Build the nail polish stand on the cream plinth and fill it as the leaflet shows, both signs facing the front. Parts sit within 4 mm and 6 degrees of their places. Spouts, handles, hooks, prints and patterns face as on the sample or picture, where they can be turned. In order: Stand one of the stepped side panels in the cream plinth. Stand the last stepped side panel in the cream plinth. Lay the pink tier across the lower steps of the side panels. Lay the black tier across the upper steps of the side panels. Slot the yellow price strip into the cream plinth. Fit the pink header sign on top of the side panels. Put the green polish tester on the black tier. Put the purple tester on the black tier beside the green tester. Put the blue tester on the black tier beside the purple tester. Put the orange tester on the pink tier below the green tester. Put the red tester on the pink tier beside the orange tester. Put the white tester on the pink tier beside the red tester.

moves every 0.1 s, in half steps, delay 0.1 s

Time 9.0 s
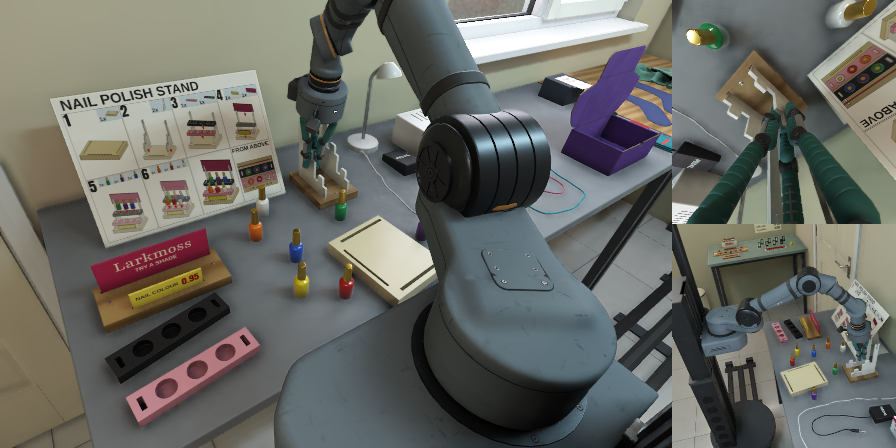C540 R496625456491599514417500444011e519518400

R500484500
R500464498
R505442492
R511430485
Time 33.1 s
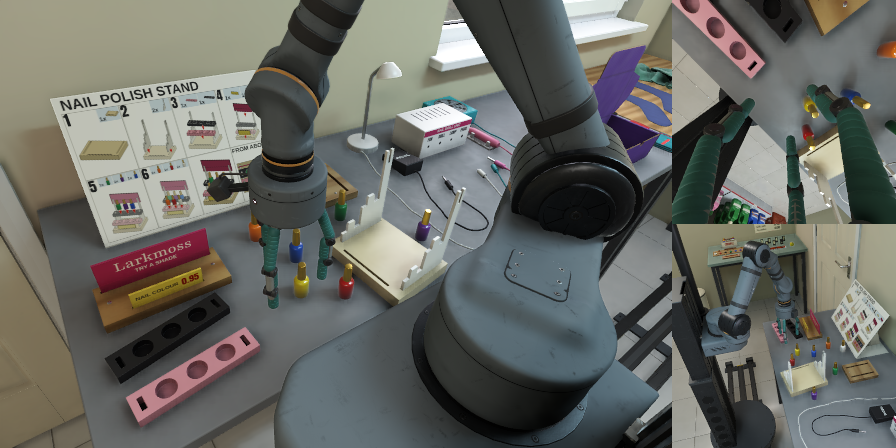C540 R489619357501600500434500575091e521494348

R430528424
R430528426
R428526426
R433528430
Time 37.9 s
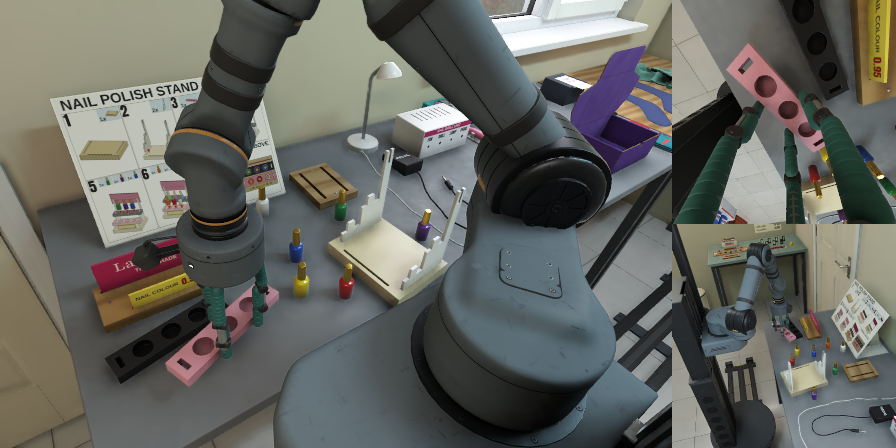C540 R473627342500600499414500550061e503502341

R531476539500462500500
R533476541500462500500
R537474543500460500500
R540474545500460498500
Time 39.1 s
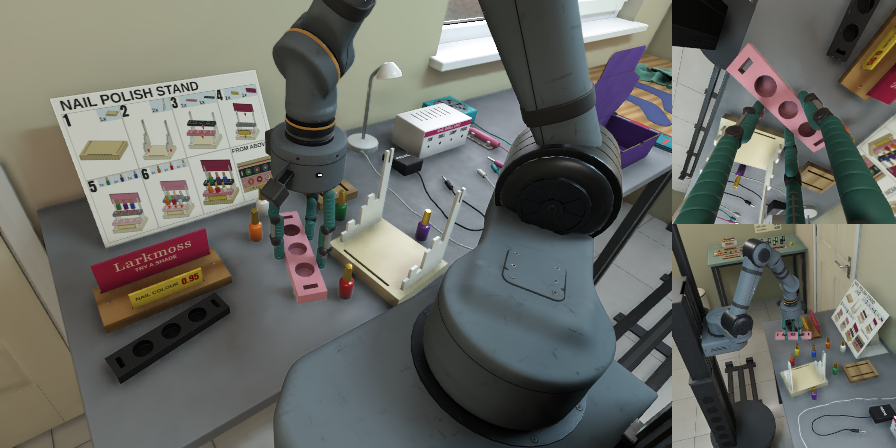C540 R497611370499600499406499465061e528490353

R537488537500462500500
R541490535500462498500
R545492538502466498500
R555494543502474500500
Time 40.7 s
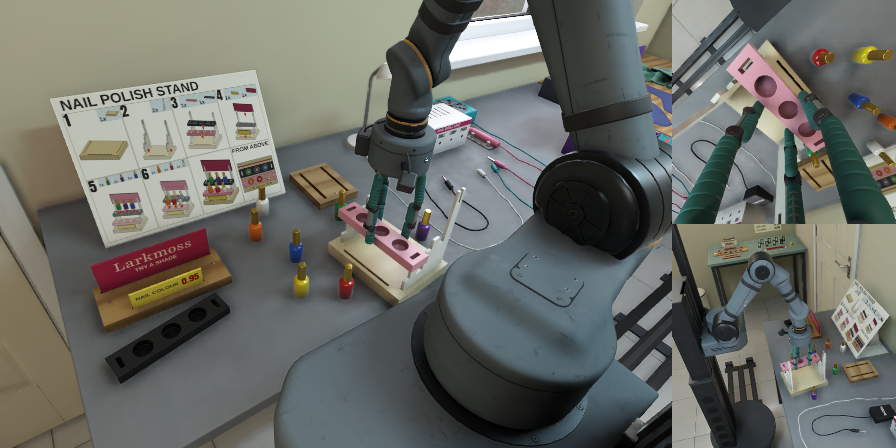C540 R532619392500600499425499433061e548494367

hold
R500502500
R504502502500498500500
R506502504500496498500
R506506504502496498500
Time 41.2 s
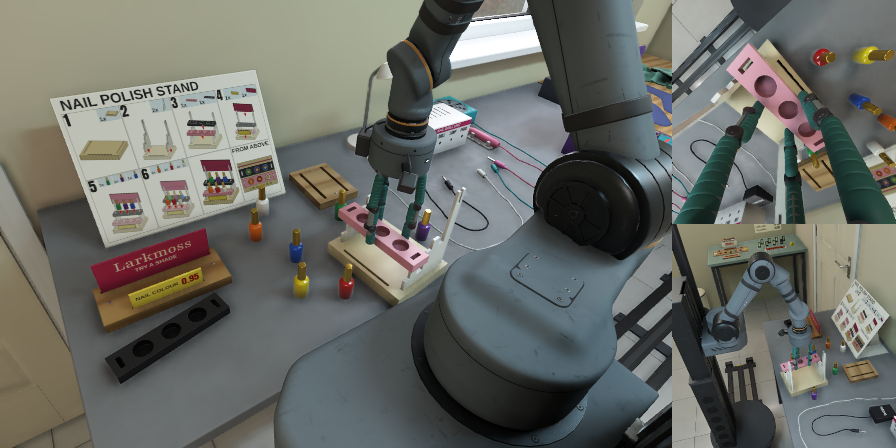C540 R533619393500600499426499433061e548494367

R502510502
R500512500
R500510500
R500508500
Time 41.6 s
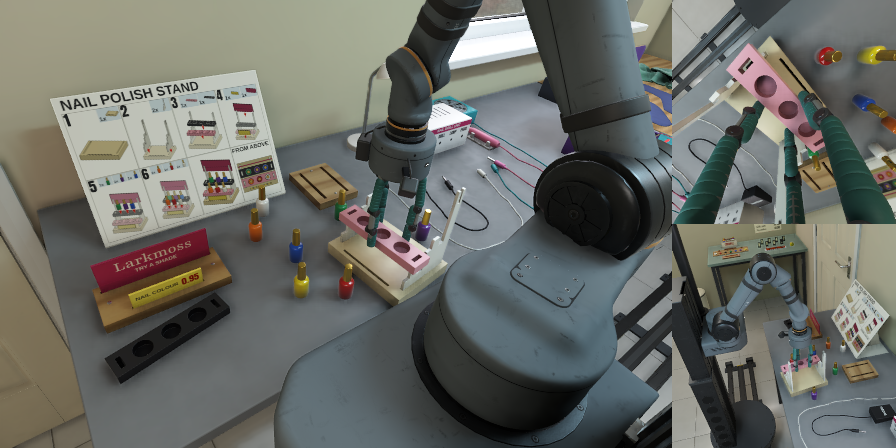C540 R533622393501600499427500432061e547495368

hold
R500504500
R500504500
R500506500
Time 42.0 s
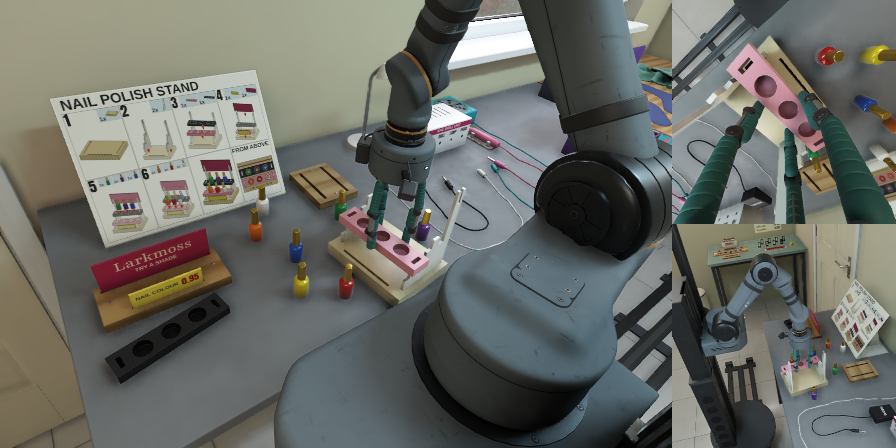C540 R533623393501600499427500432061e547496369

R500506500
R500506500
R500508500
R500510500
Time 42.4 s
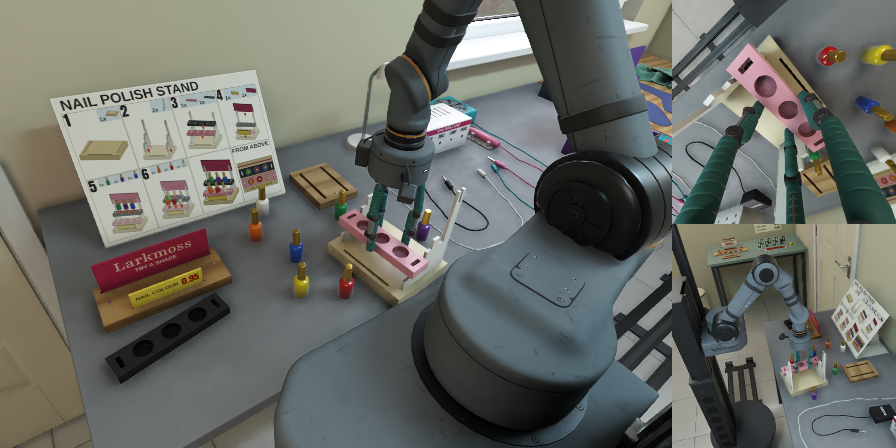C540 R533624393501600499427500432061e546497370

R500512500
R500512500
R500510500
R500506500
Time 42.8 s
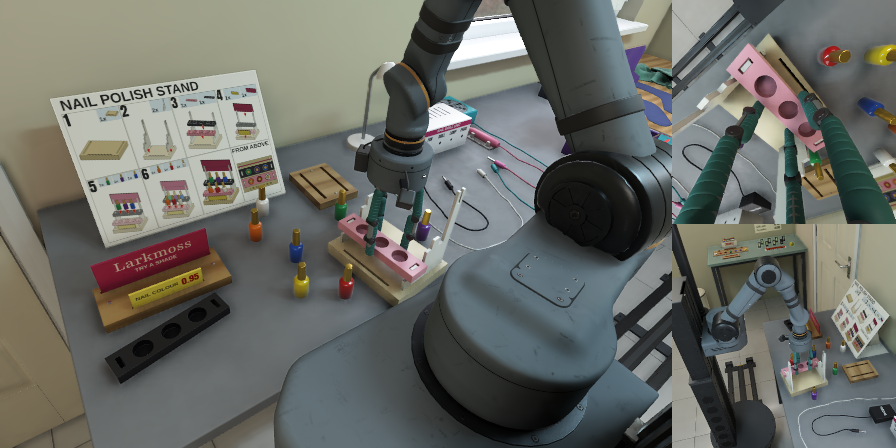C540 R533627393501600499427500432061e545499371

R500504500
hold
R500504500
hold
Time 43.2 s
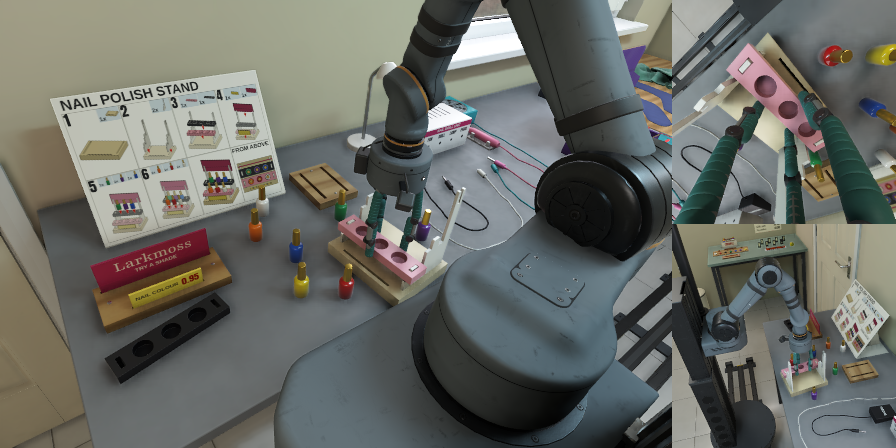C540 R533628393501600500427500432061e545500372

R500502500
hold
R500502500500500500500
hold
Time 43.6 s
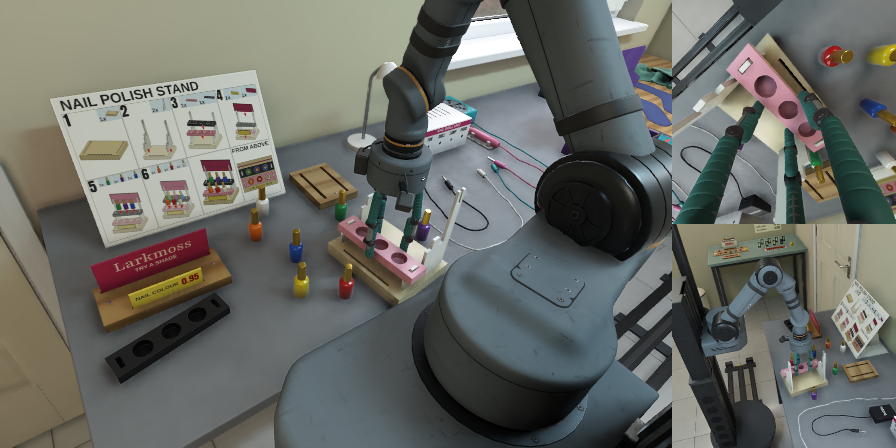C540 R533628393501600499427500432061e545500372

hold
R500500500
hold
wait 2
R500500500500500500516
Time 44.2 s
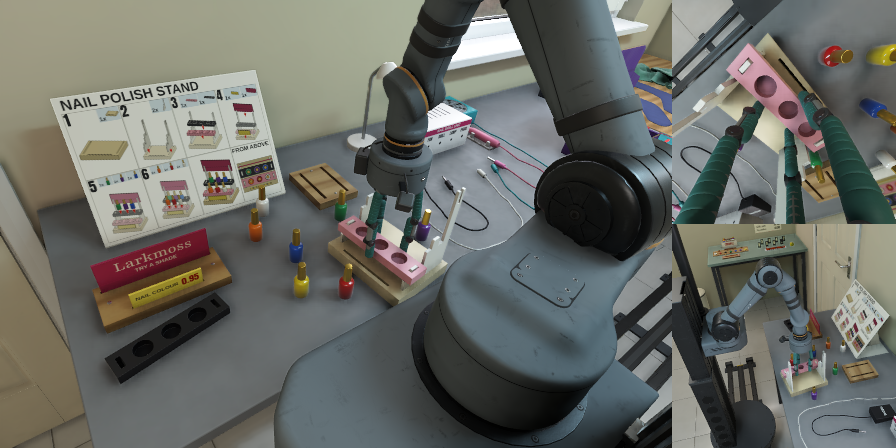C540 R533628393501600499427500432061e545500372

hold
hold
hold
hold
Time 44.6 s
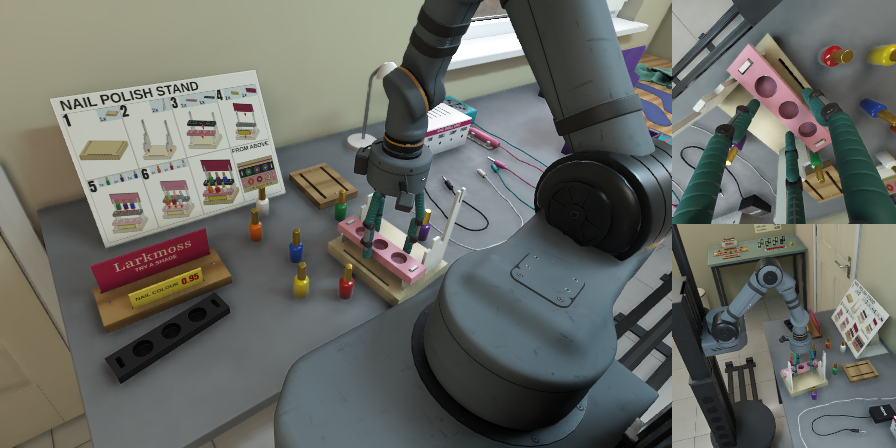C540 R533628393501600499427500432078e545500372

hold
R500496500
R500482500
R498470498
R490464495
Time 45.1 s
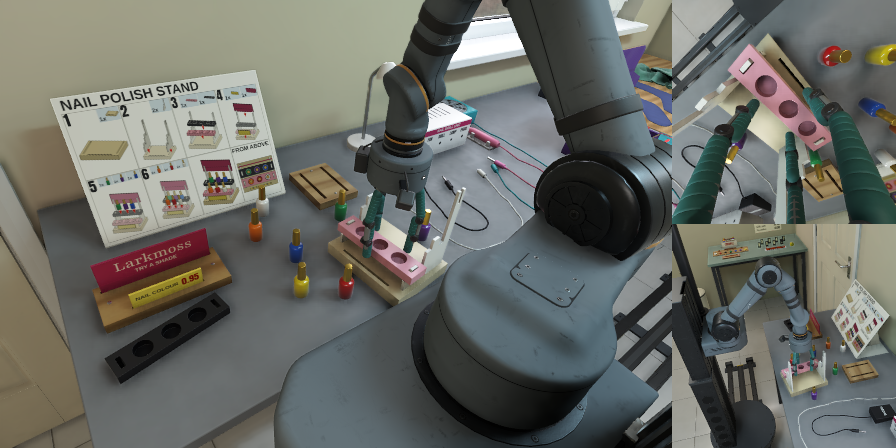C540 R533626393501600499427500432078e545499371

R479466490500500500514
R459474481500504500500
R446484472500512500500
R444492471500524500500
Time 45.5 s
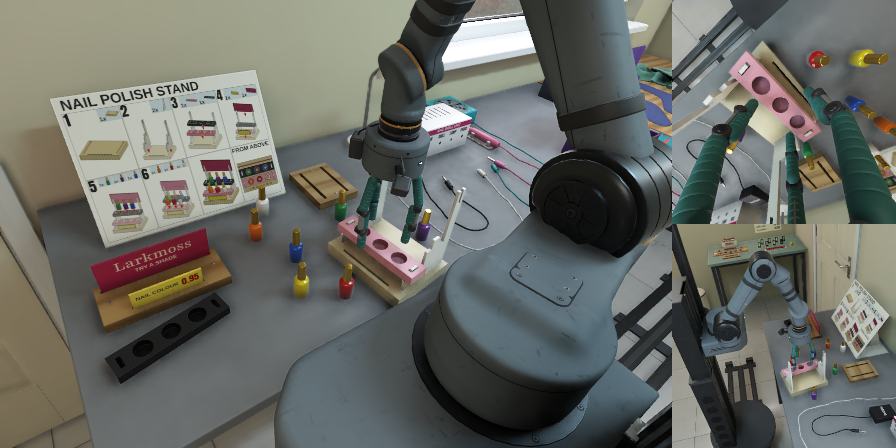C540 R529619391501600499426500433084e545494366

R450496474498534500500
R450500474498538500500
R446502472500538502500
R440504469500538502500
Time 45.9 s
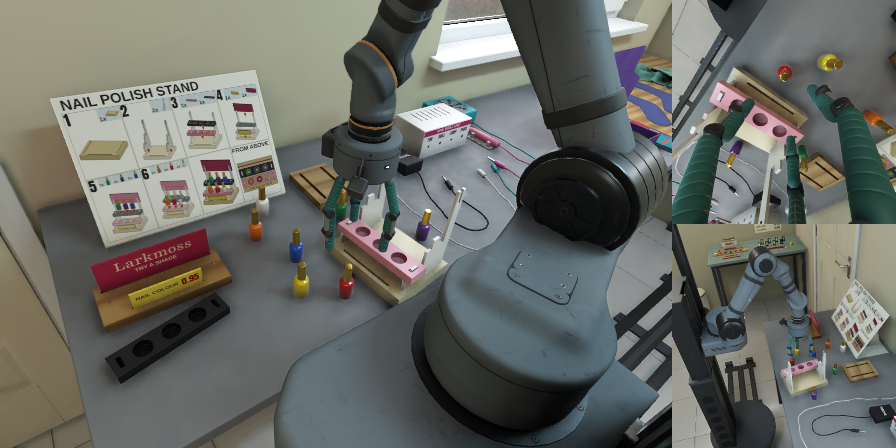C540 R517618385501600499413500451091e537493363

R434504467500538500500
R431506464500538500500
R427508462500538502500
R425506462500538502500e455512482
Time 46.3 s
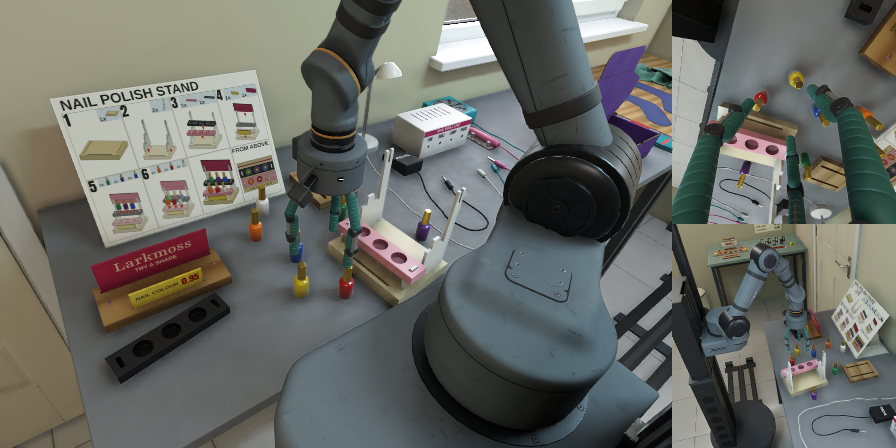C540 R503619378501600499403501478091e527494360

R425506462500538502500e453516480
R425508462500540502500e449514482
R425508462500540500500e447516480
R425506462500538500500
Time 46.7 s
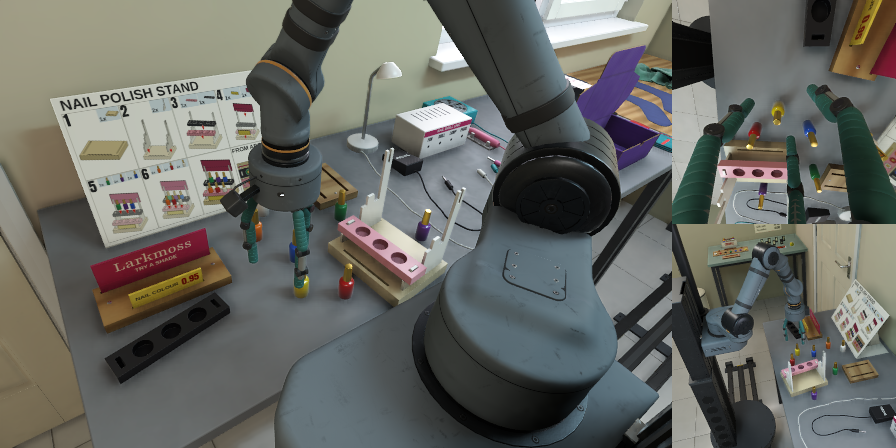C540 R487621370500600500400500507091e516497356

R429506462500538502500
R433508464500538502500
R436508467500538502500
R440508469500538502500
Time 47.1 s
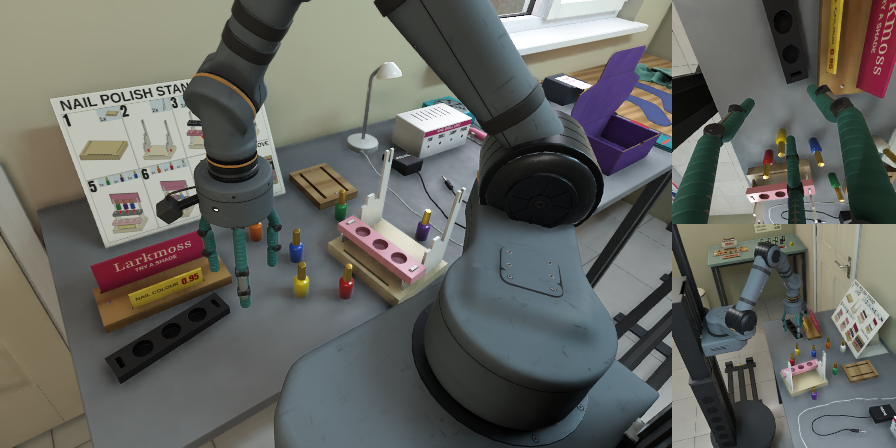C540 R471622361501600500406501535091e505501352

R446508470500538502500
R450508472500538502500
R452508472500534502500
R449512466500522500500
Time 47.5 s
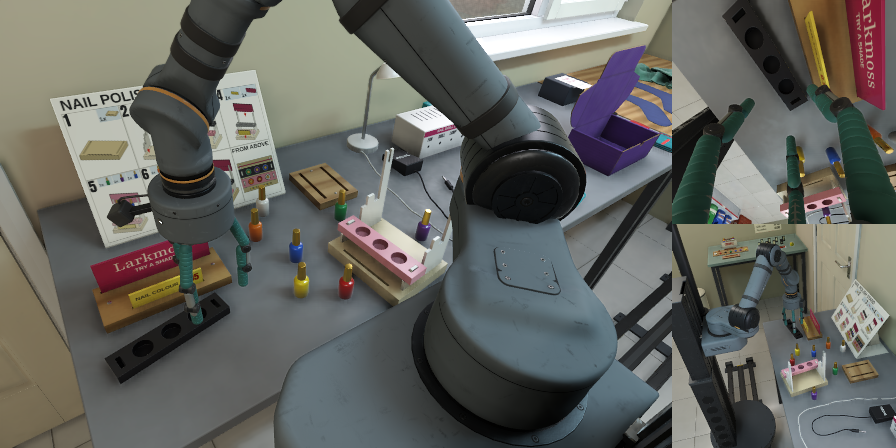C540 R459624355500600500420500561091e496504349

R445516459500510500500
R459522465
R480526474500500502500
R495528488
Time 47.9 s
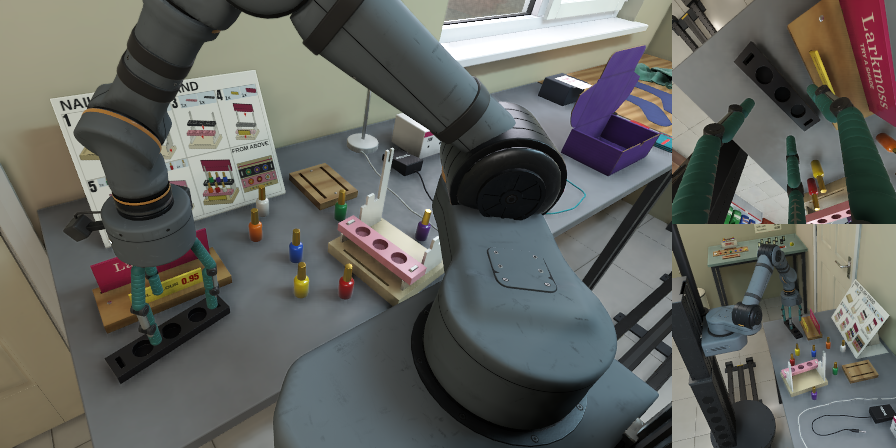C540 R449628347501600500427501569091e487509344

R500528496
hold
R500506500
R500500500
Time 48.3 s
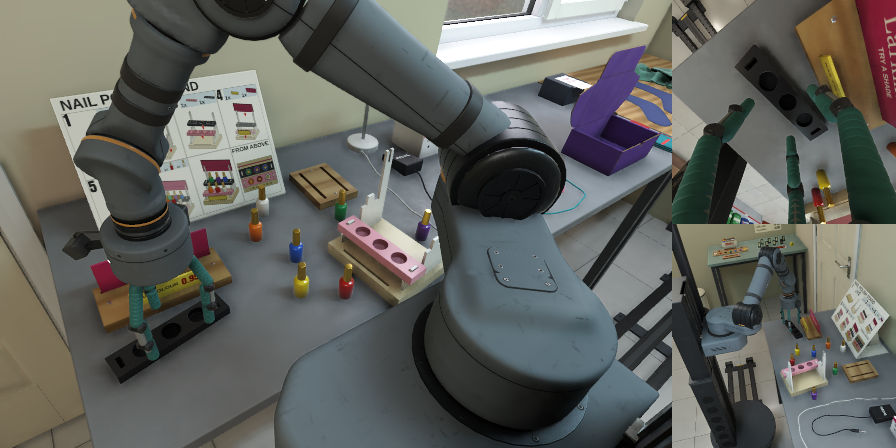C540 R448633346500600500427500569092e485512343

hold
R500500500
R500504498
R500510498500502500500
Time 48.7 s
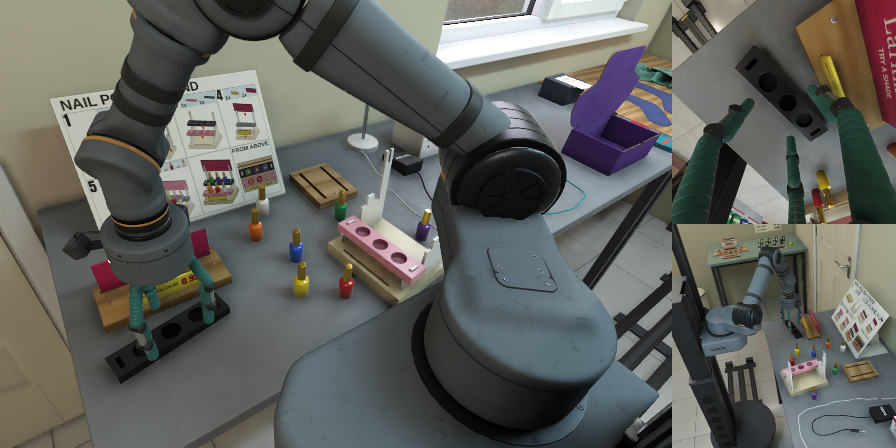C540 R448633346500600500427500569091e485512343

R500512498
R500512500498502500500
R498510500
R500510500
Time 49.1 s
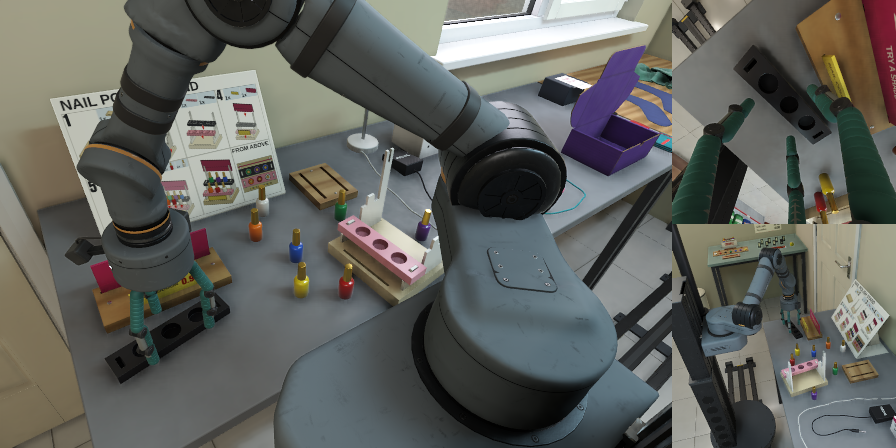C540 R448636345500600499428501570091e484514343

R500512500
R500512500
R498512500
R498512500
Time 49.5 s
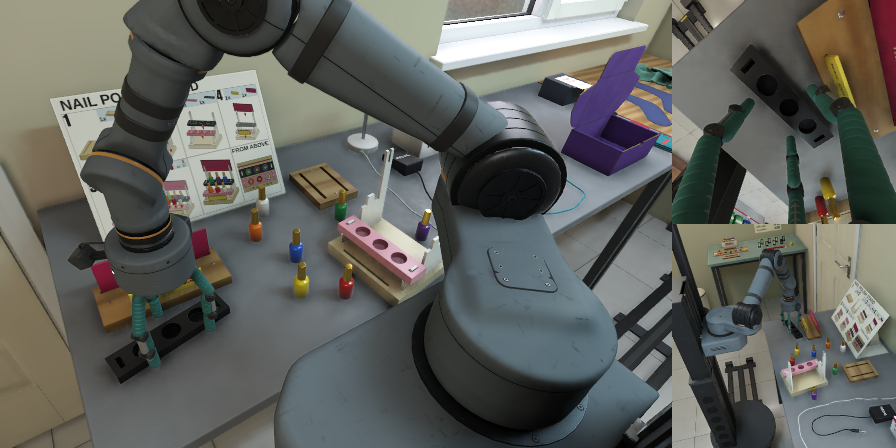C540 R448638345500600499428501570091e483516344

R500510500
R500508500
hold
hold
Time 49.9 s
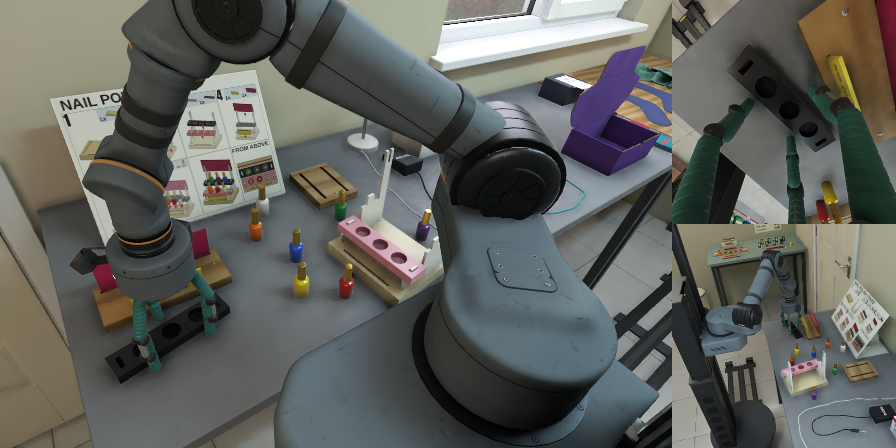C540 R448640345500600499428501570091e482517344

R500500500500500500460
hold
hold
hold
hold
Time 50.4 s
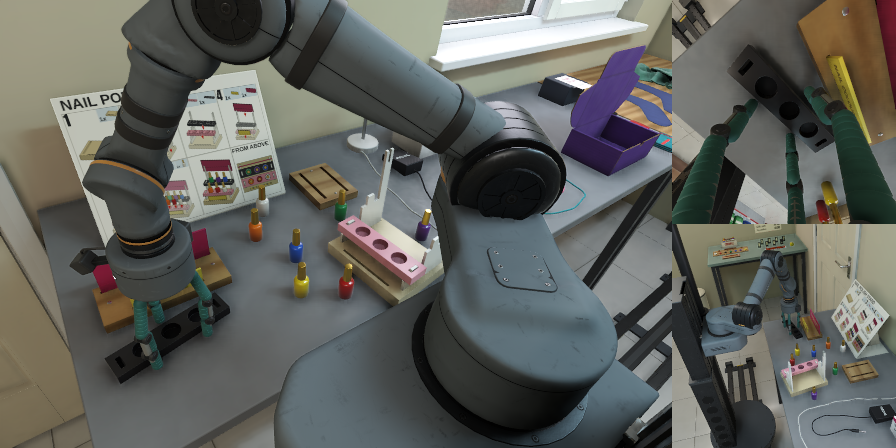C540 R448640345500600499428501570078e482518344

hold
hold
hold
hold
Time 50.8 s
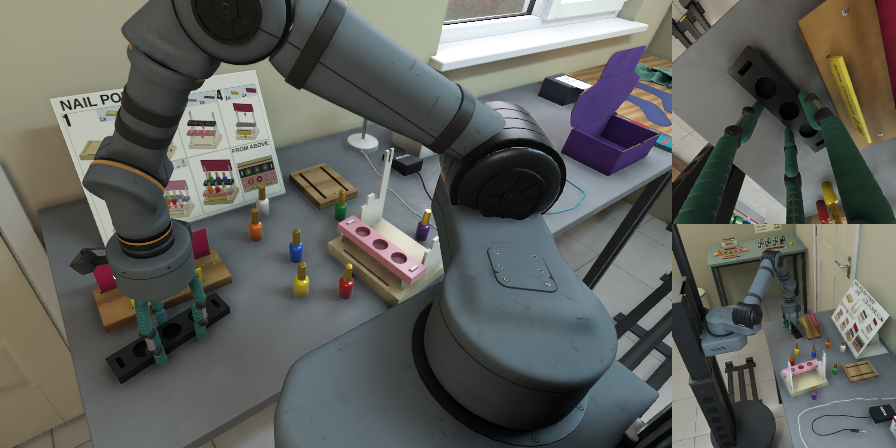C540 R448640345500600499428501570062e482517344

hold
hold
hold
R504484504
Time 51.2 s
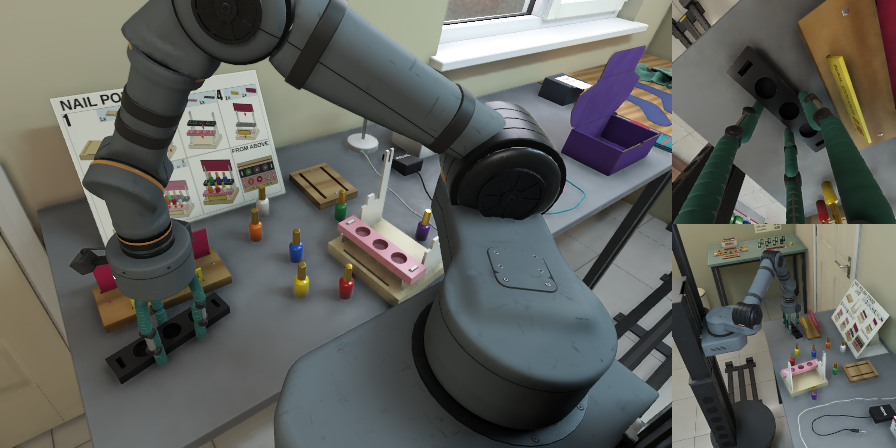C540 R448640345500600499428501570062e482517344

R509466511
R524454528
R540448547
R551444562
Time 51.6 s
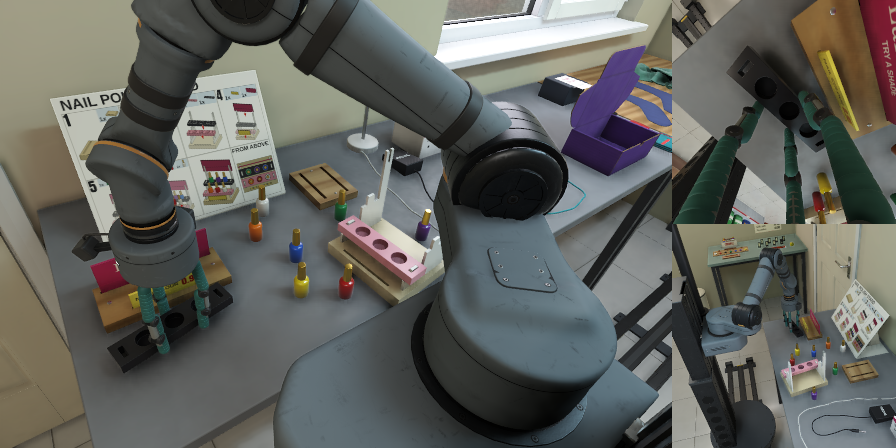C540 R450634348500600499428500570062e486513345

R557442567
R559444569
R558444571502500498500e568466530
R560444573
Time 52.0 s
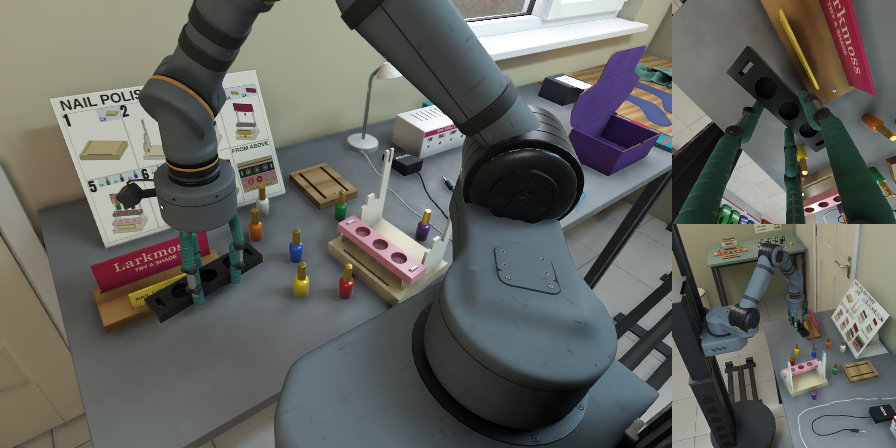C540 R462622362499600499428500570062e500503353

R561444569
R565448567
R567452566
R573458560500498498500
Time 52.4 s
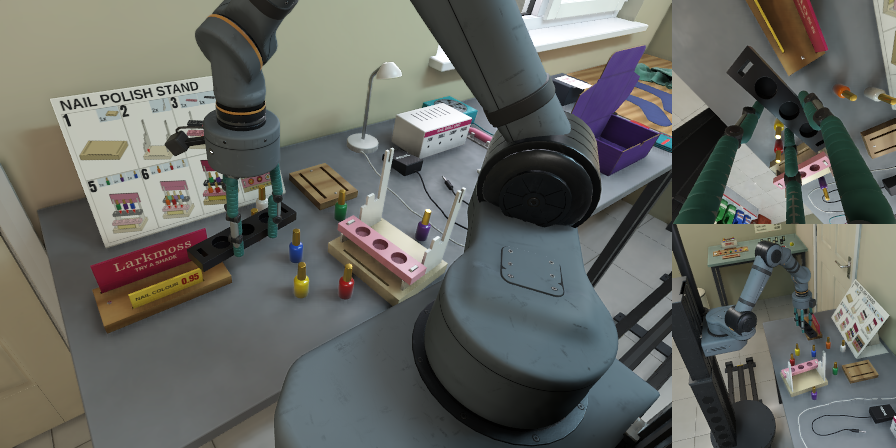C540 R475610377499600500428500570062e515495358

R574466550500494498500
R561478537500482498500
R546486524500470498500
R541492519502464500500
